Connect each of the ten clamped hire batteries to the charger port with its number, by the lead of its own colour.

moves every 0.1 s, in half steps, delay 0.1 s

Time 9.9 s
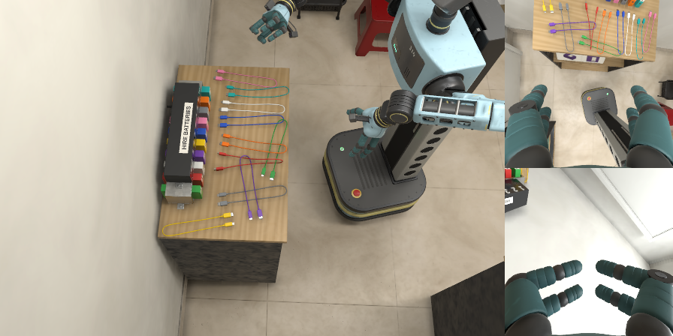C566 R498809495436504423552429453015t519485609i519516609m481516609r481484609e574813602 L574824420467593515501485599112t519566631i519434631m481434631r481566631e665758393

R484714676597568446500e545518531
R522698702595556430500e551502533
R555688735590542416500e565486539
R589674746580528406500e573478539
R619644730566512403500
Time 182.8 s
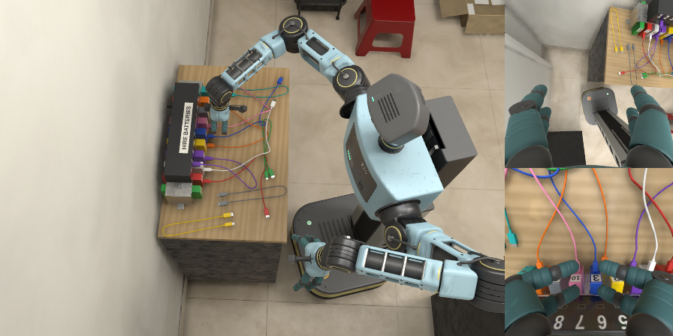C566 R468885458495600501495501400022t519481609i519519609m481519609r481481609e529821506 L530824325467593514500485599112t519566631i519434631m481434631r481566631e621758298

R499500360
R499504360
R499508360500500498500
R499522364500500498500
R499536368
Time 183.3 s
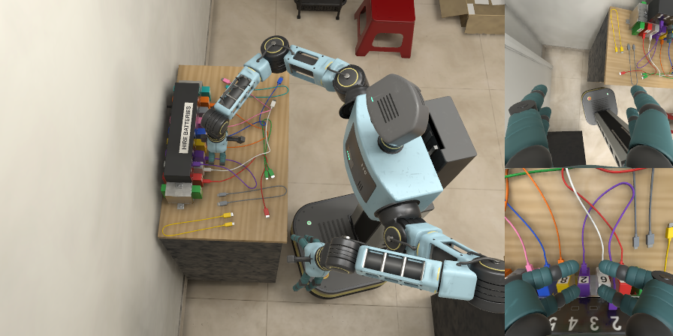C566 R467886428499600501494501400022t519481609i519519609m481519609r481481609e515826488 L530824324467593514500485599112t519566631i519434631m481434631r481566631e621758298

R498554382498500498500
R498564396
R500560422
R501546444
R503526470
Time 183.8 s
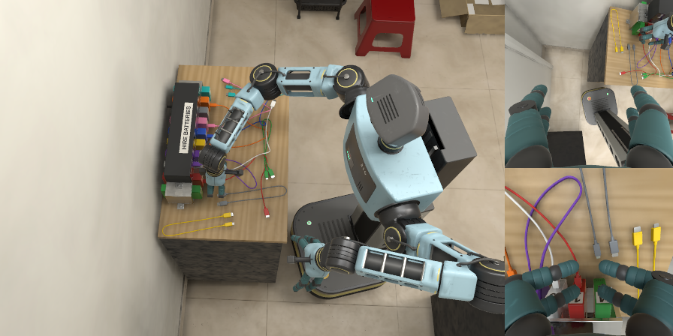C566 R467898407500600501494501400022t519481609i519519609m481519609r481481609e509833470 L530824324467593514500485599112t519566631i519434631m481434631r481566631e621758298

R502512488
hold
hold
hold
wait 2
R512510502500496500500t500501499i500499499m500498499r500501499e500498502
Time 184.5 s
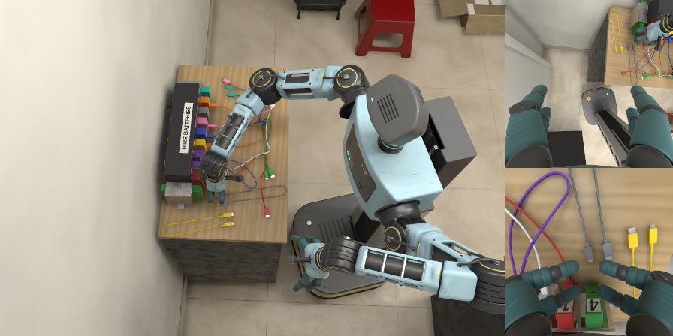C566 R467900405500600500494500400022t519481609i519519609m481519609r481481609e509834468 L530824324467593514500485599112t519566631i519434631m481434631r481566631e621758298

R524522502500490500500t500503498i500496498m500496498r500504498
R538542505500478500500t500501500i500499500m500499500r500501500
R546556505500470498500t500502499i500497499m500497499r500503499
R538562505500472498500t500501501i500499501m500499501r500502501
R524560502500482500500t500501500i500498500m500498500r500502500
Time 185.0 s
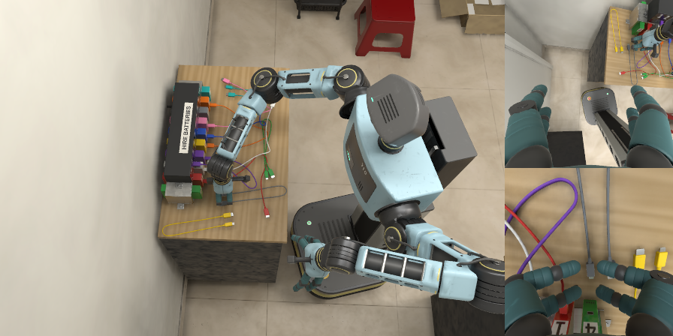C566 R473909406500600500509500400016t519484608i519516608m481516608r481484608e511837470 L530824324467593514500485599112t519566631i519434631m481434631r481566631e621758298

R512548500t500499501i500501501m500501501r500499501
R506536500t500501501i500500501m500500501r500500501
hold
R502512502t500501500
Rt500505500i500495500m500496501r500505500
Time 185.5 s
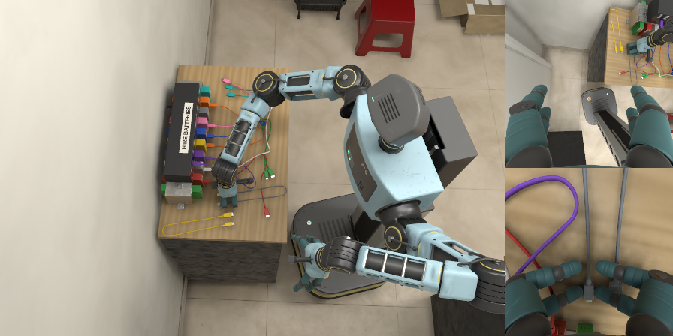C566 R475915406500600500512500401015t519485609i519516609m481514608r481484609e512839469 L530824324467593514500485599112t519566631i519434631m481434631r481566631e621758298

hold
Rt500504501i500496501m500496501
Rt500504501i500496501m500502501r500498501
Rt500504501i500496501
R502510502500500498500t500504501i500496501
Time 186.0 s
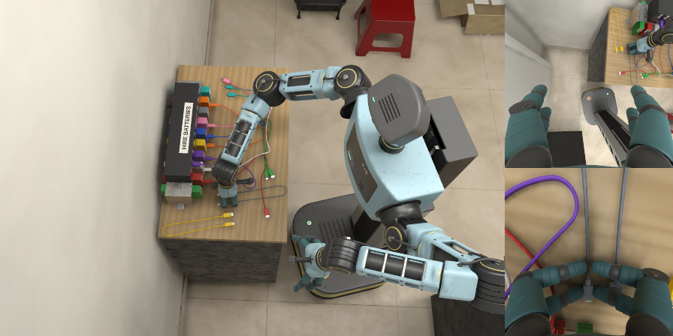C566 R474915406499600500512500401001t519492608i519509608m481512608r481486608e512839469 L530824324467593514500485599112t519566631i519434631m481434631r481566631e621758298

Rt500504501i500496501r500499501
Rt500504501i500496501
Rt500504501i500496501
Rt500501500i500499500m500499500r500501500
Rt500502498i500496497m500496498r500504498
Rt500503497i500493496m500493497r500507497
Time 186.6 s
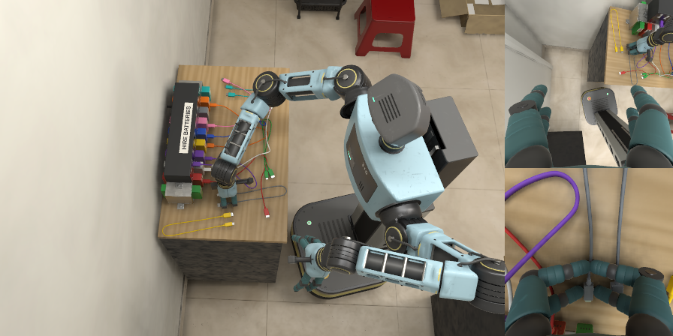C566 R475915406500600500513500401000t519495609i519508609m481513608r481486608e512839469 L530824324467593514500485599112t519566631i519434631m481434631r481566631e621758298

Rm500494497r500506497
Rt500504498
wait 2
R502500504t500505497i500492495m500493496r500507496
R502492504
R502480504
R502468502
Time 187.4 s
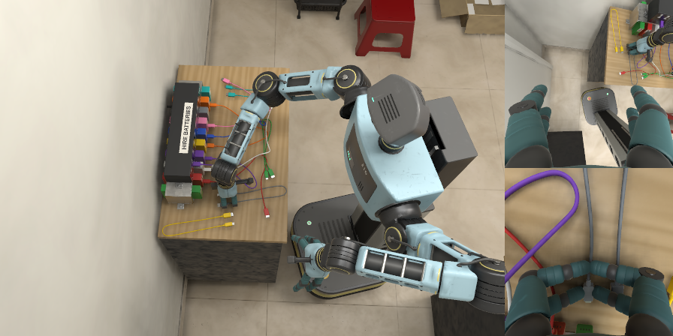C566 R475915406500600500512500401000t519495608i519507608m481511608r481487607e512839470 L530824324467593514500485599112t519566631i519434631m481434631r481566631e621758298

R502464502
R502470500
R502480500
hold
hold
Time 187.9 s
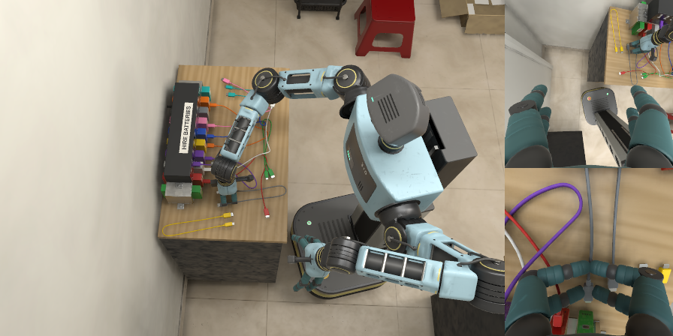C566 R475909406500600500512500401000t519495608i519507608m481511608r481487607e511837471 L530824324467593514500485599112t519566631i519434631m481434631r481566631e621758298

hold
R502484502
R502466502
R504438504
R504414504498502500500e490464518
